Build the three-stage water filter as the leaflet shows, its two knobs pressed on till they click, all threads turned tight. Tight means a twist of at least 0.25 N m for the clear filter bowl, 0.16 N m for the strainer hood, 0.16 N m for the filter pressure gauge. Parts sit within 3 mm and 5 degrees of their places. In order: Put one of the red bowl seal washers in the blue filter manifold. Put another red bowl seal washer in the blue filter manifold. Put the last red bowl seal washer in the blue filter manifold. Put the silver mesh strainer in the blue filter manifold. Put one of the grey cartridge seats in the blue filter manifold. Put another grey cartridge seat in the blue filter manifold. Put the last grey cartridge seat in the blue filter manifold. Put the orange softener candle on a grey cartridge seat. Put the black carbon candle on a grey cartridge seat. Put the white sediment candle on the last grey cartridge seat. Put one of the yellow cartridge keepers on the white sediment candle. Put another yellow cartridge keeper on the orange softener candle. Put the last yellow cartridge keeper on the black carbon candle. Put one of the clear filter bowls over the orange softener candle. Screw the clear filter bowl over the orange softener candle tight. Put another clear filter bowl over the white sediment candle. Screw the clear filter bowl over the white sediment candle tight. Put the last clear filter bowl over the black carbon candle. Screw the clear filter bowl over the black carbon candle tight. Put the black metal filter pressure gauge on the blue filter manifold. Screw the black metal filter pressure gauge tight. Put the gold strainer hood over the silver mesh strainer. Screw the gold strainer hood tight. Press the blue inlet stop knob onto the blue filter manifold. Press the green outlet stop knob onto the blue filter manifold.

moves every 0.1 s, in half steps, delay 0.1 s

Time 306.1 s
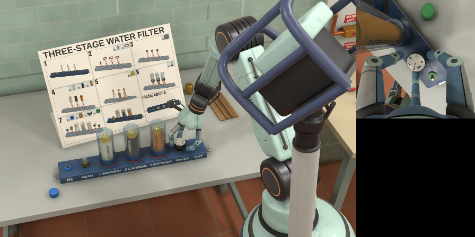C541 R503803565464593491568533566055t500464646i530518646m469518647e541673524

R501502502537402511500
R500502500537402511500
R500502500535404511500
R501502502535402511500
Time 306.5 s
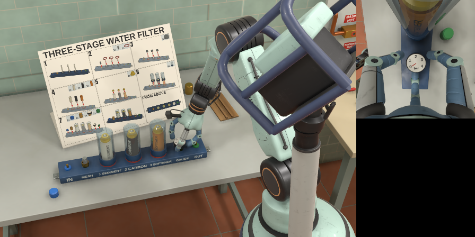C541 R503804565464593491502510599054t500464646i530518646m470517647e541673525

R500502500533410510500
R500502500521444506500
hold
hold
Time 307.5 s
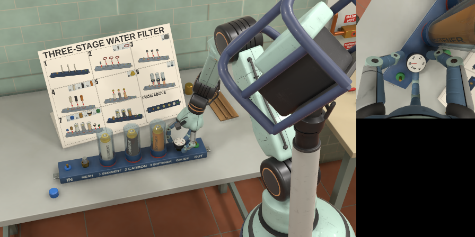C541 R503804566469595492459495591049t500467646i528516646m472516646e539673524

Rt500504500i496498500m504498500
R500500500t500504500i496498500m499500500
Rt500504500i496498500
Rt500504500i496497500
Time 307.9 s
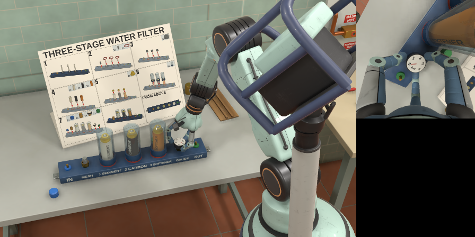C541 R503804566470595493459494591043t500471646i525515647m473515646e539673523

R500500500496510499500t500501500i498498500m502499500
R500502500491524497500t500505498i492495497m509495497
R500502500484552495500t500510496i486492493m515491494
R500502500477578493500t500512495i483492492m516490493
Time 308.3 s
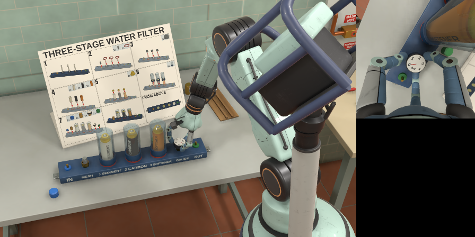C541 R503804566471595493479501598040t500473646i524512646m475515646e539673523

R502502499474590492500m515491494
R502502499472592492500m514491495
R501502497472594492500t500512495i484495494m513490495
R501502497472592491500i483496494
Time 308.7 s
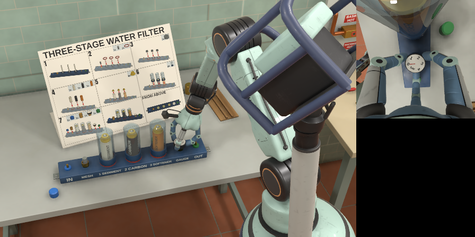C541 R503804566471595494546520586038t500472646i524510645m477516645e539673523

R499502498470594491500i483497495m512488495
R499504498470590493500
R501504497477570495500
R501502497484546497500
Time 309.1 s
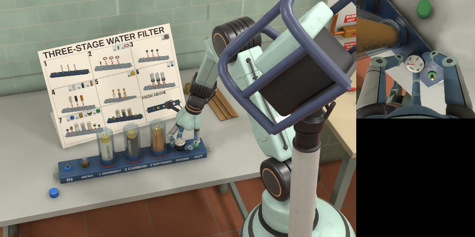C541 R503804566471596493588529537038t500472646i523510645m477516646e539673523

R499502498489532497500t500513495i484499495m511486494
R499504498489528497500i483500495
R501504497491522499500
R501504497494516500500i483502496m510484494
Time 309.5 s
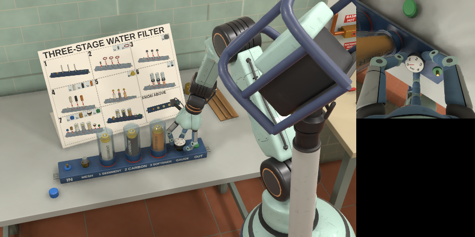C541 R503804566471595493594530516038t500472646i524509644m477516646e539673523

R499504496496512499500
R499504496496510499500i482503496m509483494
R499504498494510500500
R499504498494512500500i482504496
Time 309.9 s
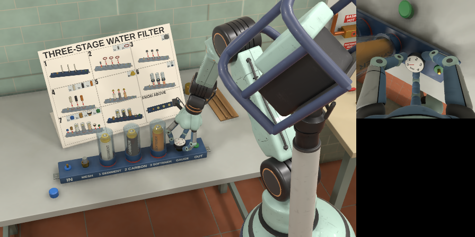C541 R503804566471595493595529508038t500473646i523509644m476515646e539673523

R501504496496512499500
R500500500500498500500
Ri482505496m510483493
hold
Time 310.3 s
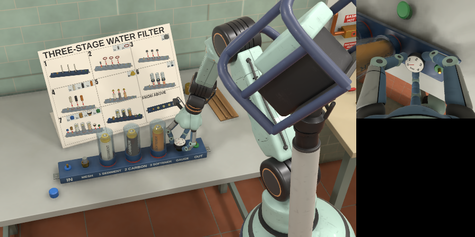C541 R503804566472596494595529508038t500473646i523510644m475514646e539673523

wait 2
R500502500498504501500t500511496i486502497m510486494
Rt500505498i494500499m504494498
Rt500499500i501500500m499500500
Rt500497500i502502500m498501500
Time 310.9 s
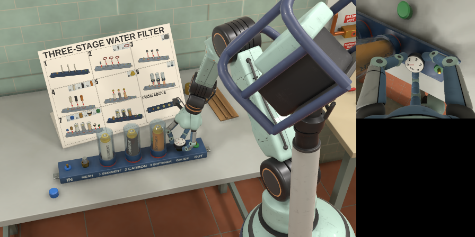C541 R503804566472596494595529507039t500472646i523510645m474514646e539673523

Rt500496500i504503500m496502500
Rt500494500i506506501m495503500
Ri506506501
Rm498501500
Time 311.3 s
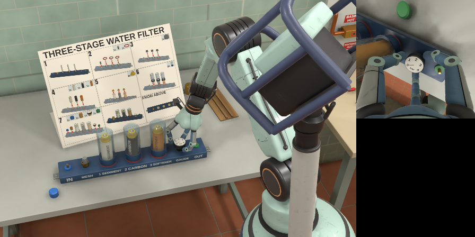C541 R503804566471596493595529506050t500467646i528514645m470517646e539673523

R500496500t500500501i501503501m501500500
R500480500501500497500t500504499i495498500m506497499
R501462504502498493500t500504500i497499501m504498500
R501456516504496486500t500504499i496498499m505497499
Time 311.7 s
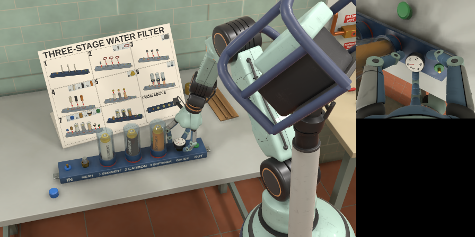C541 R503801566473596494596528507050t500467646i528516646m472516646e540671521

R503460535506496479500t500509498i491495497m510494497
R506468557506496475500t500500501i500500501m499500500
R513478570508496472500t500498501
R514492561507496477500
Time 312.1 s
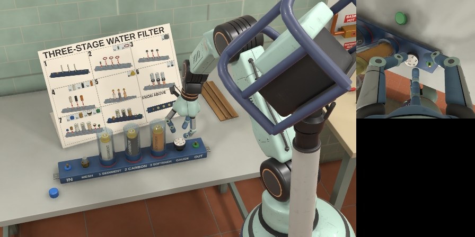C541 R505793576489599497599512510039t500472646i524514645m477513645e538671521

R509502539505496484500
R504502520503498491500i501501500m499501501
hold
hold
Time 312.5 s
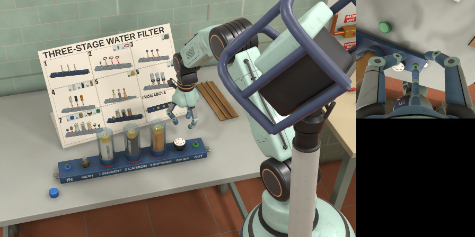C541 R508793583500600499599500512047t500469647i527516647m472516646e537674523

hold
B503498495
B511493482
B522485464
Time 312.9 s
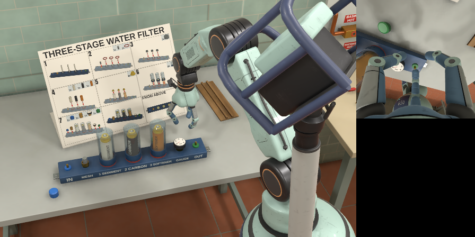C541 R508793584499600500599501511047t500469647i527516647m472516647e537674526

B532478449
B537475441
B536475442
B531478450
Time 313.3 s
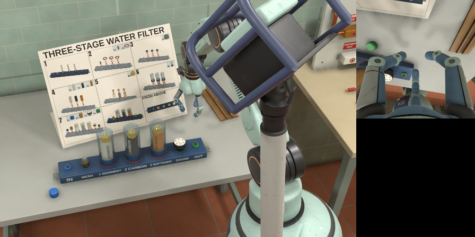C541 R516793606499600499600500496047t500469647i527516647m472516647e536674545

B521485464
B510494483
hold
hold
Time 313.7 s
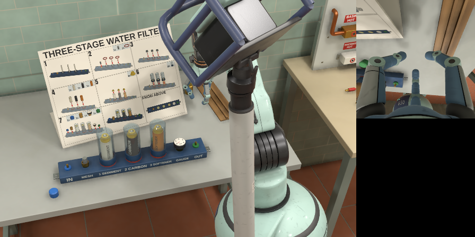C541 R523793619499600499599501486047t500469647i527516647m472516647e536674553

hold
hold
hold
hold
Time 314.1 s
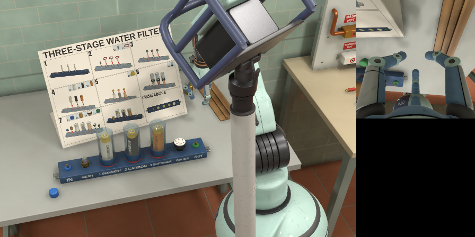C541 R523793618499600500599501487047t500469647i527516647m472516647e536674552

hold
R503502516
R508506535
R511512558
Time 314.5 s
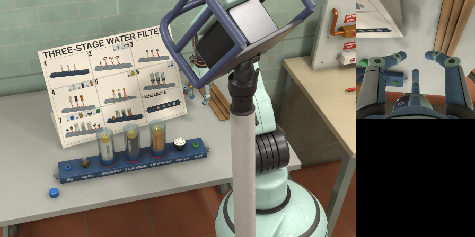C541 R523793620499600500599501487047t500469647i527516647m472516647e537676555

R508516575
R500518589
R489518592502498499500
R473516589
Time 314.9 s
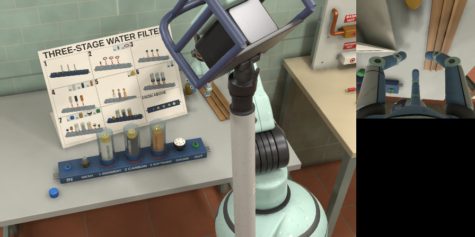C541 R525797637500600499599500487047t500469647i527516647m472516647e537690566

R460516583
R456514570
R457512555
R465508539
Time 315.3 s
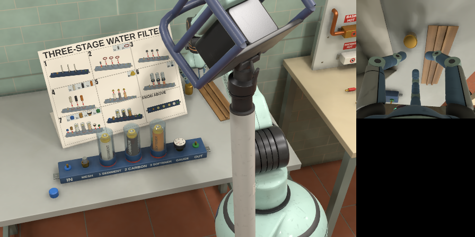C541 R517800654500600499599500488047t500469647i527516647m472516647e534709575

R477506525
R489502512
R497500503
hold
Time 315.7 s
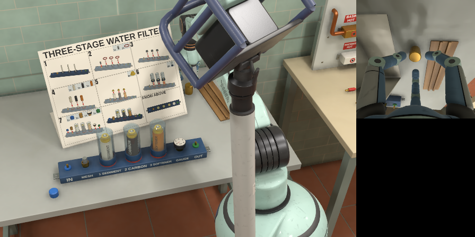C541 R513801658500600500599500488047t500469647i527516647m472516647e533715577

hold
R501512497
R501524496
R501532496
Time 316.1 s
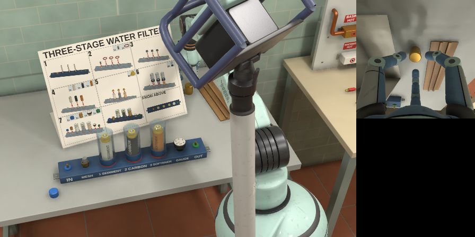C541 R513802658500600500599500488047t500469647i527516647m472516647e533715577

R501534497
R500530500
R500520500
R500510500
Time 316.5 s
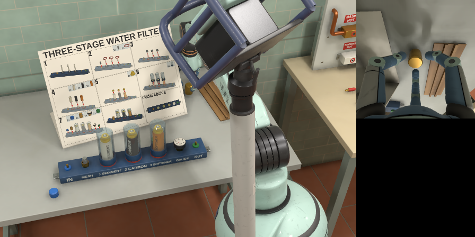C541 R513809657500600500599500488047t500469647i527516647m472516647e533718577

hold
R500500500
hold
Rt500505500i495497500m505497500
hold
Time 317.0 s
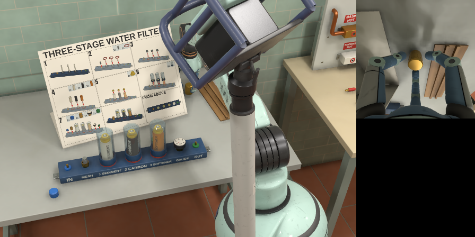C541 R513810657500600500599500488046t500470647i527516647m473515647e533718577

Rt500505500i495497500m505497500
Rt500505500i495497500m505497500
Rt500505500i495497500m505497500
Rt500505500i495497500m505497500
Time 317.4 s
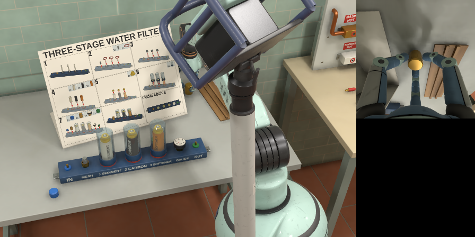C541 R513810657500600500599500488032t500476647i520512647m479512647e533718577

Rt500505500i495497500m500500499
Rt500503499i496498498m504498498
Rt500506497i491495495m510494495
Rt500508496i490494494m513493494
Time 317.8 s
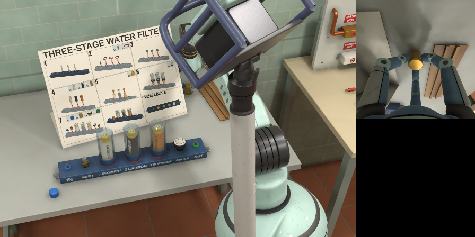C541 R513810657500600500599500488029t500478647i518511647m479512647e533718577

Rm512493495
Rt500507497
hold
R500496500m511494496
R505480496
